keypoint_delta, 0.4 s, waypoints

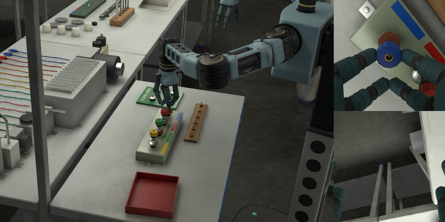R 303 696 2149, 0 100 0, -48 0 -88, 112, tips 19 -66 131, 19 66 131, -19 66 131, -19 -66 131. L 44 877 1710, 0 100 0, 56 0 -83, 22, tips 18 18 131, 19 -20 131, -19 -6 127, -19 7 127. Base. Camera 981, 3 47 88, 100 -6 0

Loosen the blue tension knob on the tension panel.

R500500500501500500501500500 L508500494502500523498500477t500488495i500522491m500507496r500493496 B500500500
